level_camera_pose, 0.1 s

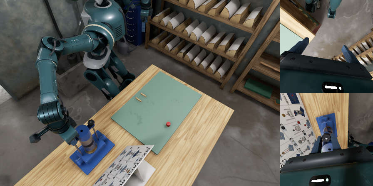R -262 676 275, 0 100 0, -78 0 62, 29. L 49 664 1099, 0 100 0, 16 0 99, 110. Base. Camera 937, 2 79 61, 100 -2 0
R434669319500600500422500562029 L512666525500600500516500599110 B500500500

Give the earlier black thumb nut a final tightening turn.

R435669319500600500454500589018
